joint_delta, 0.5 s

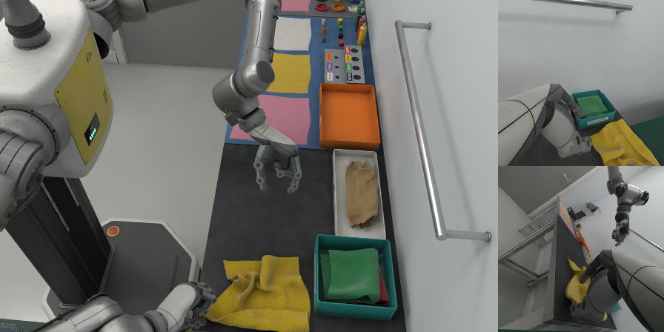R joints -24 74 -25 135 50 -6 -33, 393 -311 37, 51 17 -85, 33 87 37, 25, tips 14 22 134, 16 80 135, 7 47 80, -11 43 71. L joints 88 41 -83 116 -137 56 -57, 540 -91 212, -1 -58 -82, -100 1 0, 26, tips 14 -21 134, 17 -80 135, 7 -47 80, -11 -43 71. Torso joints 702. Base. Camera 525 -720 1036, -5 64 -77, 100 7 0

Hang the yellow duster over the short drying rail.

R524490476482502501493497t500503500i500496500m500500500r500500500 L500500500500500500500501t500500500i500500500r500500501 B500500500
